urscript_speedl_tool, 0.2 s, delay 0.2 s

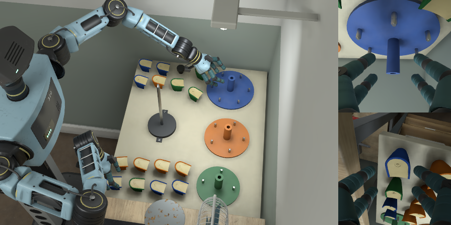R -265 1459 660, 28 94 -17, -2 18 98, 56, tips 19 -36 131, 19 36 131, -19 36 131, -19 -36 131. L 158 1444 1120, 70 71 -11, 14 0 99, 55, tips 19 36 131, 19 -36 131, -19 -36 131, -19 36 131. Base. Camera 1537, -3 84 54, 100 4 0

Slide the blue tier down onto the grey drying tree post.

speedl(in_tool([0.000, 0.000, 0.000, 0.00, 0.00, 0.00]), a=5) # right
rq_move(127) # right
set_thumb([0.000, 0.000, 0.000]) # right
set_index([0.000, 0.000, 0.000]) # right
set_middle([0.000, 0.000, 0.000]) # right
set_ring([0.000, 0.000, 0.000]) # right
speedl(in_tool([-0.003, -0.008, 0.085, -0.02, 0.02, 0.03]), a=5) # left
rq_move(128) # left
set_thumb([0.000, 0.000, 0.000]) # left
set_index([0.000, 0.000, 0.000]) # left
set_middle([0.000, 0.000, 0.000]) # left
set_ring([0.000, 0.000, 0.000]) # left
set_base([0.000, 0.000, 0.00])
